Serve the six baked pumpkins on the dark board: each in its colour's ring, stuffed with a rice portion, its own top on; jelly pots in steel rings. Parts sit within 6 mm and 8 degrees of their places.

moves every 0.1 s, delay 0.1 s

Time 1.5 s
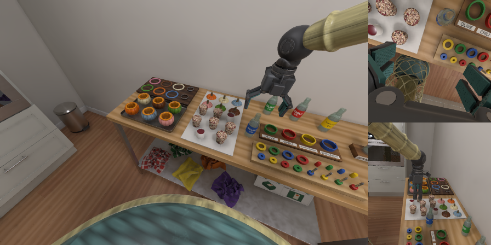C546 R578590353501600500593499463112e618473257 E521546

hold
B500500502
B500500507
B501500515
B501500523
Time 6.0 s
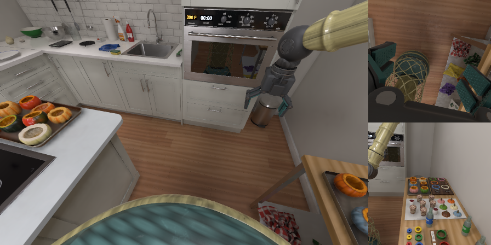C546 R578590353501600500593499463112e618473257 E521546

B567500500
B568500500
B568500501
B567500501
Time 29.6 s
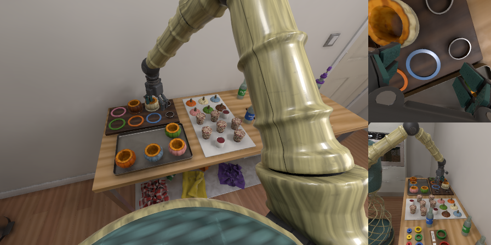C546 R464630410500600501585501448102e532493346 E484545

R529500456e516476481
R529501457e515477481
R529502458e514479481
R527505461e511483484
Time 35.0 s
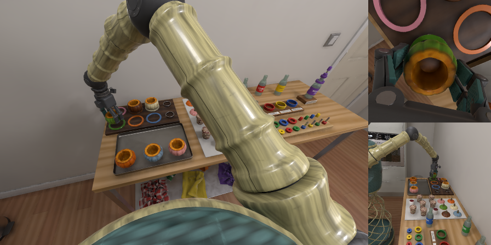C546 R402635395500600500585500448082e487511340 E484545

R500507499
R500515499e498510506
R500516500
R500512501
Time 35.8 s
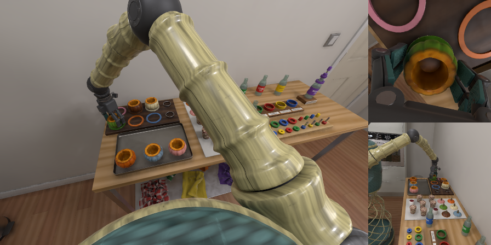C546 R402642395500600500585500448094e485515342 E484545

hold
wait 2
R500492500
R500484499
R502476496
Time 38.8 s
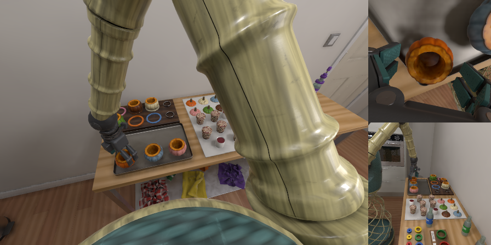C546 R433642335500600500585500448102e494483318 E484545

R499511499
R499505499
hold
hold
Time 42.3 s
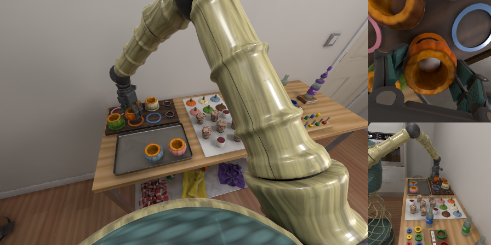C546 R429634401501600499585499448083e509504348 E484545

hold
hold
hold
R500499499
hold
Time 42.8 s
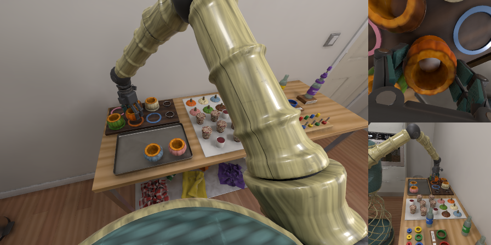C546 R429635401500600500585500448083e508505348 E484545

hold
R500498499
hold
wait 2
R500504500
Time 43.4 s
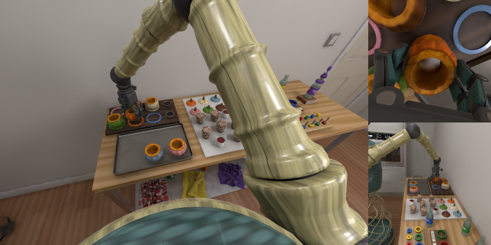C546 R429634401500600500585500448083e508504348 E484545

R500509500e501506505
R500513499
R500513500
R500511499
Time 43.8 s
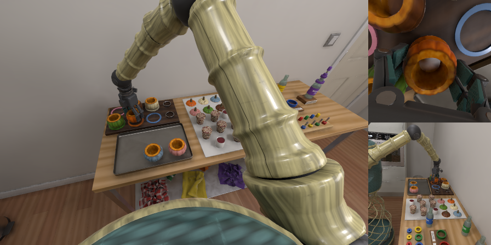C546 R429640401500600500585500448083e507508350 E484545

R500507499
hold
R500501500500500501512
hold
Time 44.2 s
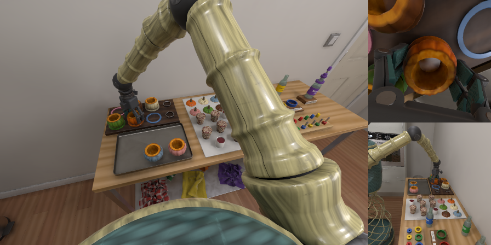C546 R429642401500600500585500448083e507509350 E484545

R500501500
hold
hold
hold
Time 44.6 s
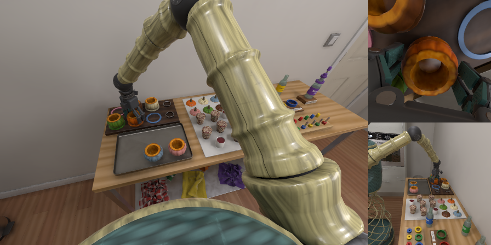C546 R429642401500600500585500448095e507509350 E484545

R500491500
R500482499
R502475496
R506474491500500499507
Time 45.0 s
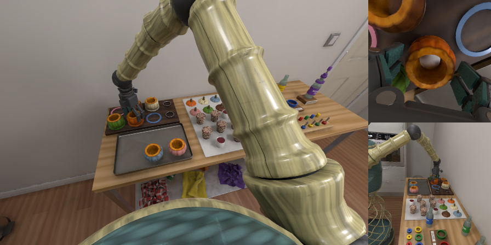C546 R429636400499600500585500448095e509505348 E484545

R513480479e514476488
R520489466e517473485
R525495459e516472482
R527498457e514473481
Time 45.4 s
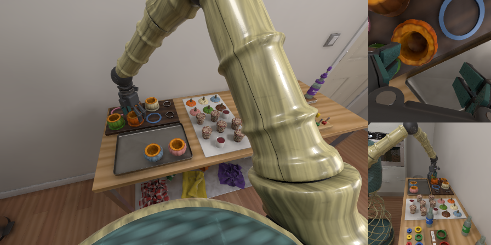C546 R437630388500600500585500448102e515493342 E484545

R527500456e513474481
R528501455e511476480
R528501455e510477479
R527501455e509479479
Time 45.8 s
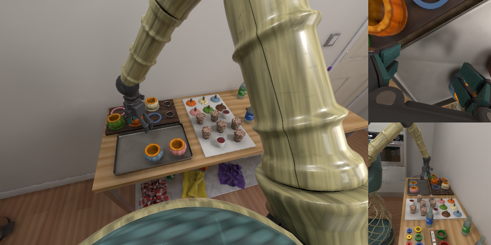C546 R449630368500600501585500448102e519482332 E484545

R527501456e508480479
R527502457e506481479
R525504460e503484481
R522508464e498489485
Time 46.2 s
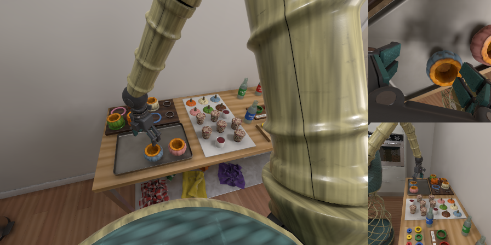C546 R460631350500600500585501448102e521474323 E484545

R514511476
R507513488
R502509497
hold
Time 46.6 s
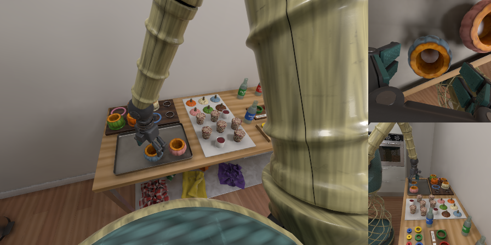C546 R464636343500600500585500448102e518473320 E484545

hold
R500499499
R500501499
R500507500
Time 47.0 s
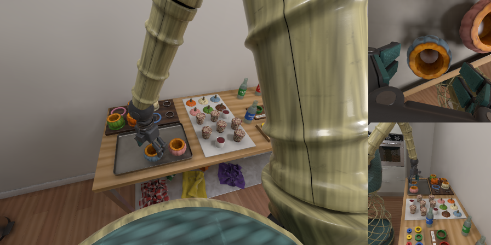C546 R464636343500600500585500448102e518474321 E484545

R500513500
R500518500
R499520500
R500517500
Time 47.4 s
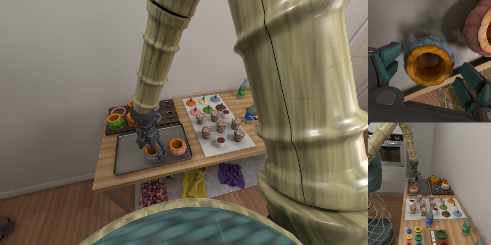C546 R464643343500600500585500448102e512477323 E484545

R500512500
R500505500
R500501499
hold
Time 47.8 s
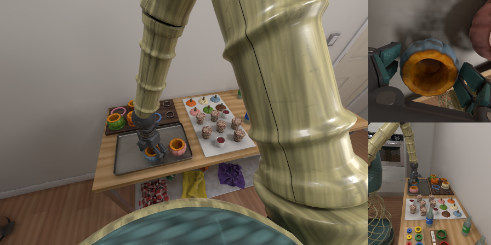C546 R464646343500600500585500448102e509479324 E484545

R500500499500500500481
R500500500
hold
hold
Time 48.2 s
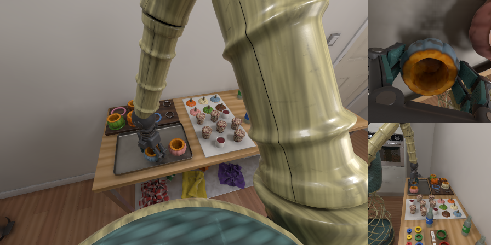C546 R464646343500600500585500448088e509479324 E484545

hold
hold
hold
hold
R500495500e507498500
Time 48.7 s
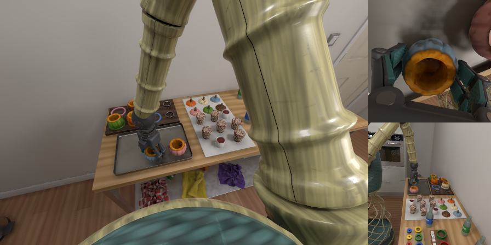C546 R464646343500600500585500448086e509479324 E484545

R500488500e512494498
R500479502e519489495
R499472507e525487496
R497472521e528492503
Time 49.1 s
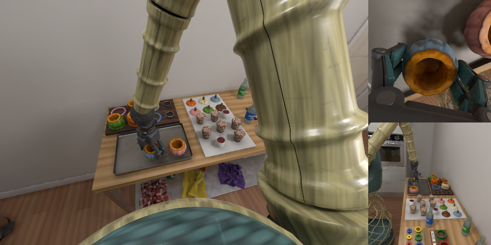C546 R464638344500600500585500448086e517475322 E484545

R495475535e527500511
R493484545e522508519
R492492550e514514523
R491497551e509518524
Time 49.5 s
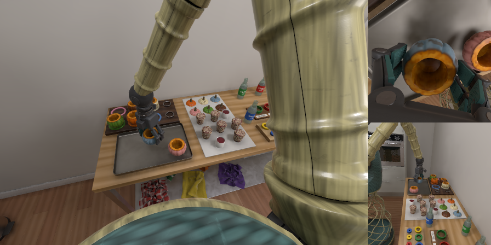C546 R461631362500600499585499448086e527478330 E484545

R491498551e507519523
R493499551e505519522
R493499551e503520522
R492499551e502521521
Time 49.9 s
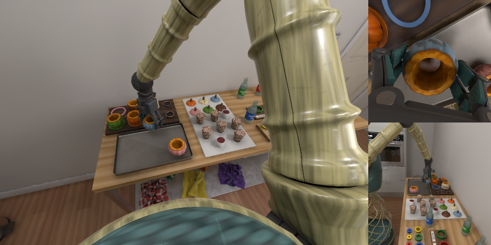C546 R458630384500600499585499448086e530487341 E484545

R492501550e500522520
R493504545e498522519
R494507537501500501500
R496509524
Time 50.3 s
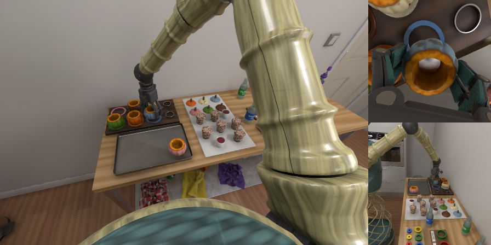C546 R456632404500600499585499448086e529497349 E484545

R498510512
hold
R499501500
hold
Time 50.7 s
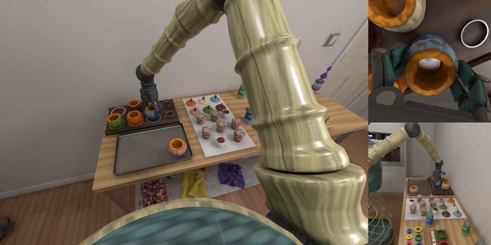C546 R455635407500600500585500448086e528500351 E484545

hold
R500504499
R499509499
R499512499
R499512500
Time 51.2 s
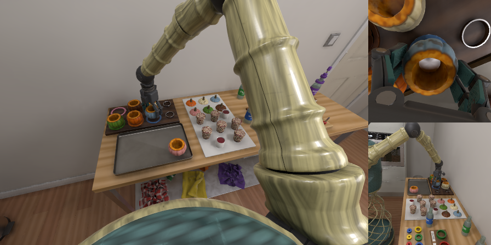C546 R455638407500600500585500448086e527502352 E484545

R500510500
R500507499
R500504499
R500502500500500500512
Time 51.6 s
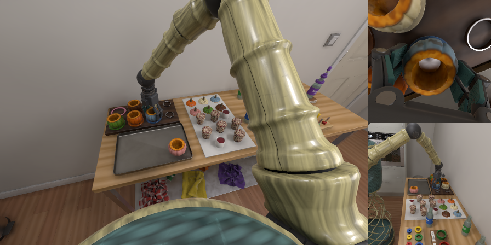C546 R455642407500600500585500448086e525504353 E484545

hold
hold
R500500499
hold
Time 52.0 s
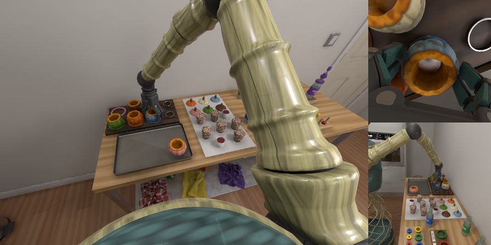C546 R455642407500600500585500448098e525504353 E484545

hold
R500500500
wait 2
R500492500e504497499
R500483499e507492496
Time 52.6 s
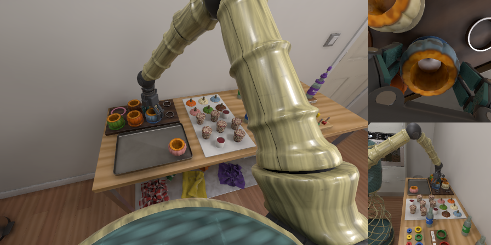C546 R455641407500600500585500448098e526503353 E484545

R502475496e509486492
R506473491500500500504e511481488
R514479480e514477485
R522488467e517475483
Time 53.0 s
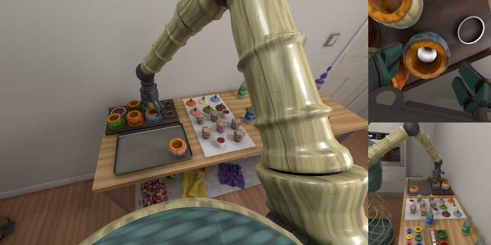C546 R458631403499600500585500448102e531495348 E484545

R527495460e517475481
R529499458500500499500e515476480
R529501457e514477480
R529500457e513478480
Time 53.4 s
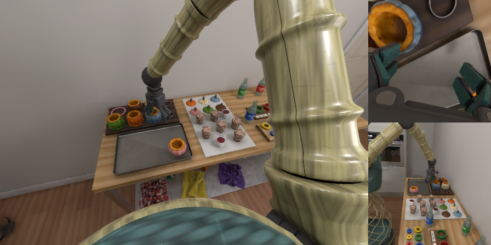C546 R470630385500600501585501448102e537484339 E484545

R529500457e512479480
R529501457e511480479
R529501456e510481479
R529501457e508482479
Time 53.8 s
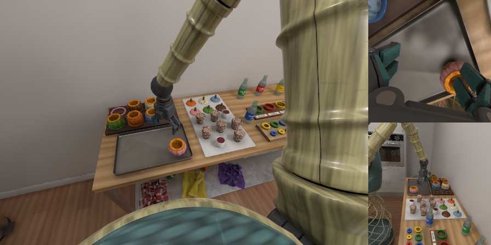C546 R482631366500600501585501448102e542475329 E484545

R527504461e504485481
R523508466e499490486
R515512477e494497494
R507512488e491502501
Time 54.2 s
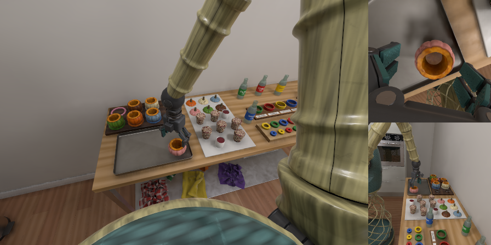C546 R492634352499600501585501448102e541470323 E484545

R503508496
hold
R500500500
hold
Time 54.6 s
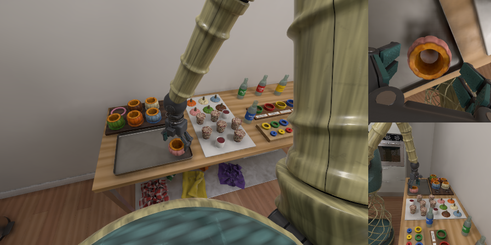C546 R493636351500600500585500448102e540471324 E484545

hold
hold
hold
R499500501
hold
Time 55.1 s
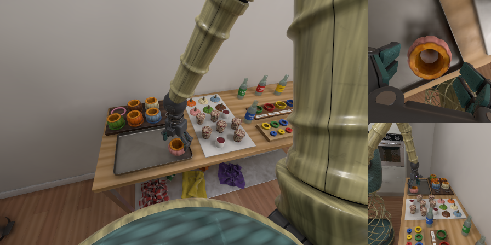C546 R492636351500600500585500448102e540471324 E484545

hold
R500500499
hold
R500504500
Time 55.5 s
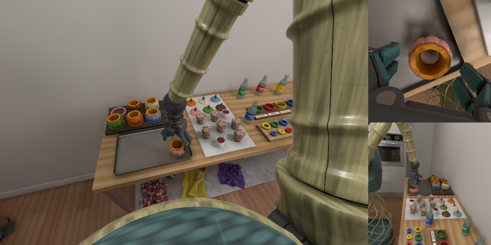C546 R492636351500600500585500448102e540471324 E484545

R500510500
R500516500
R500519499
R500518499
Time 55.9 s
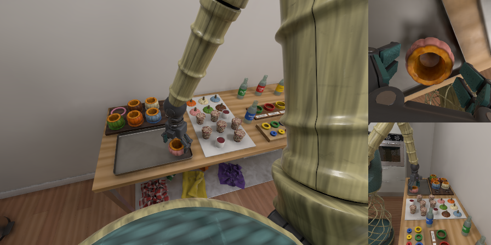C546 R493642351500600500585500448102e534474327 E484545

R500514499
R500508500
R500503500
hold
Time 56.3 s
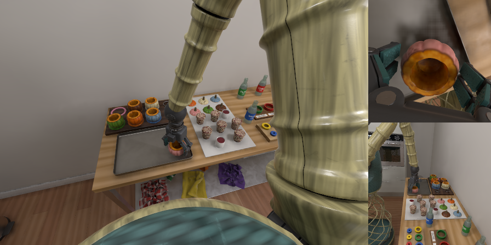C546 R493646351500600500585500448102e530476329 E484545

R500500500500500500479
hold
hold
hold
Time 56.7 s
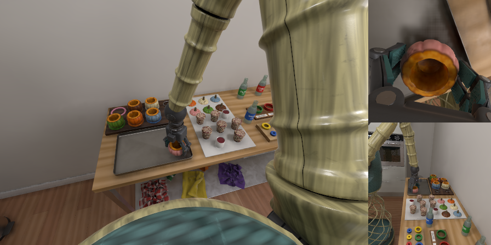C546 R493646351500600500585500448086e530477329 E484545

R500500499
hold
hold
R500500500500500500496
hold
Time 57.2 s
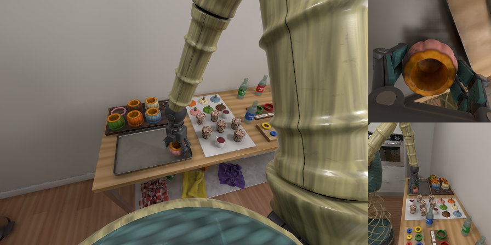C546 R493646351500600500585500448084e530476329 E484545

hold
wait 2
R499494500
R498487501e513493495
R494476504e522490492
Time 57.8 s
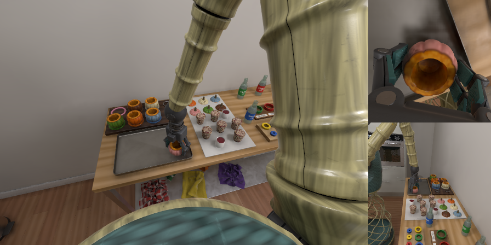C546 R493645351500600500585500448083e532475328 E484545

R488468508e525489491
R477467516e520493495
R466471525e510501502
R458480530e498508510
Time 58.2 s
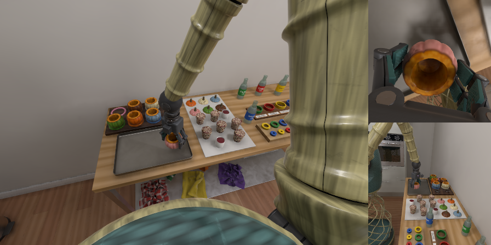C546 R485632356500600500585500448083e540472326 E484545

R455487532e487513515
R454493532e481516517
R454495533e478519517
R454497533e476520517
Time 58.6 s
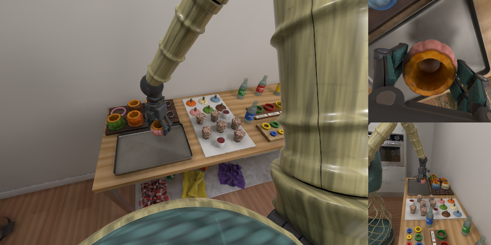C546 R466627370501600499585499448083e533479333 E484545

R454497533e475521517
R454497533e474522516
R454497533e474524515
R454497533e473525514
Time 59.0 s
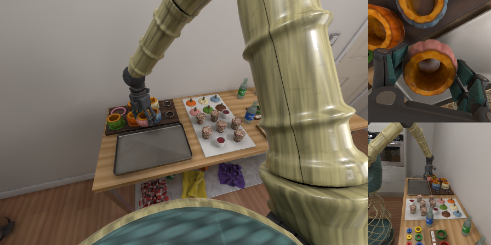C546 R446626385501600499585499448083e521489340 E484545

R454497533e472526513
R454497533e470528513
R454497533e469530512
R454497533e468533511
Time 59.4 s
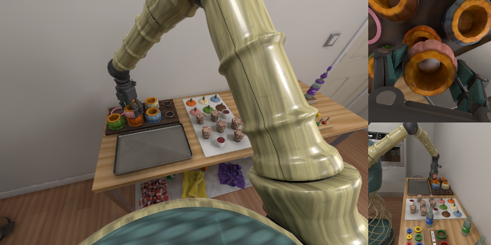C546 R426624399501600499585499448083e509502346 E484545

R454499533
R454502533
R456507532
R462516528
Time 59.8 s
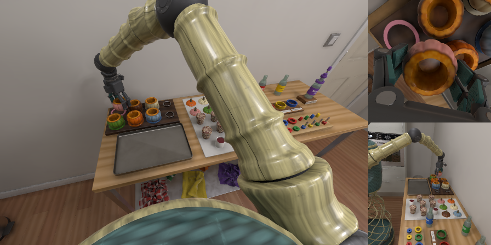C546 R407624414501600499585499448083e493520350 E484545

R471523522
R483523513
R493518505e494519504
R499509501
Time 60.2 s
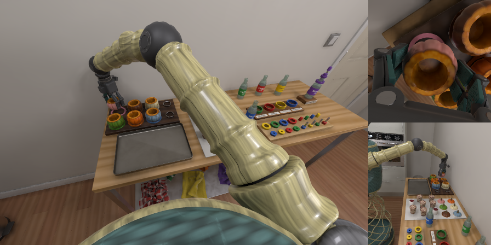C546 R396633421501600499585499448083e485535352 E484545

hold
hold
hold
hold
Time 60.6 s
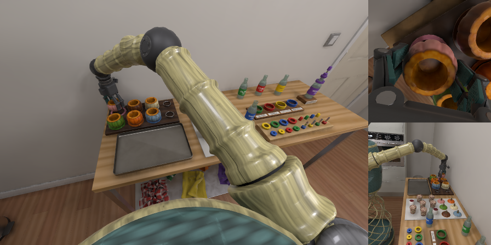C546 R396635422500600500585500448083e485535352 E484545

hold
R501499500
R501499500
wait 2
R500504500
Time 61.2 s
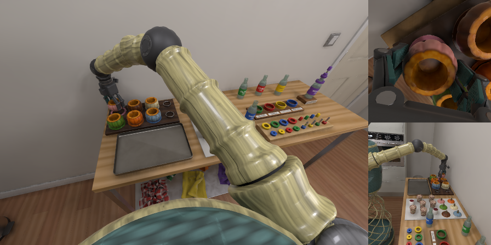C546 R396635422500600500585500448083e485535352 E484545

R499509500
R499512500
R499513500
R500510499
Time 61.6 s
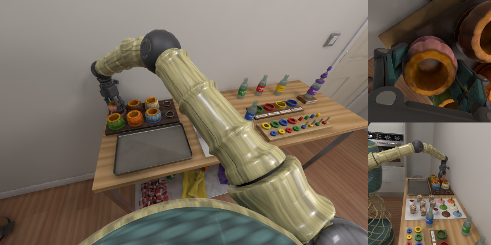C546 R396639422500600500585500448083e484538353 E484545

R500507499
R500503500
R500502500500500500513
hold
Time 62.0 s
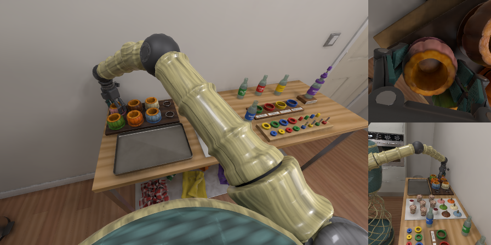C546 R396642422500600500585500448083e484539353 E484545

hold
hold
hold
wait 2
R500491499
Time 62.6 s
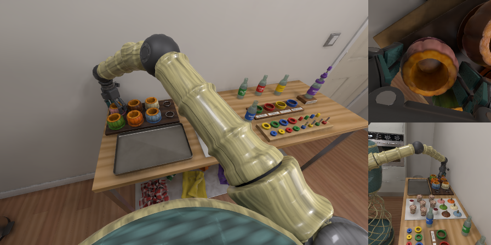C546 R396642422500600500585500448096e484540353 E484545

R501481499
R506469499
R514465497500500500471
R529469495e529462501
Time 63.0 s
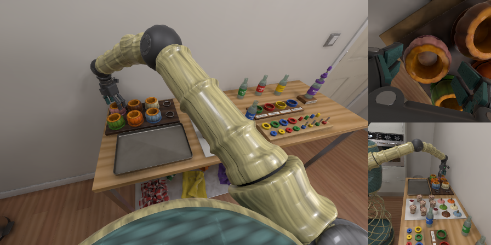C546 R399631422500600501585500448094e487530352 E484545

R543478493
R552488492
R553496491
R553500491e542472501
